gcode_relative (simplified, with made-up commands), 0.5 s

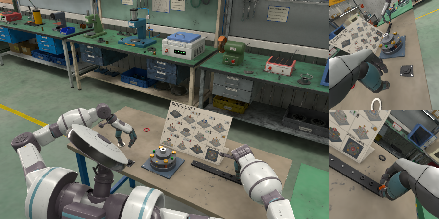R 664 -520 58, 0 0 -100, 97 -24 0, 16, tips 21 39 154, 34 76 155, 9 76 154. L 707 163 85, 0 -1 -100, -31 95 -1, 27, tips 21 -34 153, 34 -82 155, 9 -82 154. Base. Camera -525 -457 1104, 83 25 -50, 29 -96 0

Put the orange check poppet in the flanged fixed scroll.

T1 G91 G1 X0.0 Y0.0 Z0.0 A0.0 B0.0 C0.0 S16.1
T2 G91 G1 X64.7 Y62.0 Z-32.4 A-0.3 B0.2 C9.2 S27.6
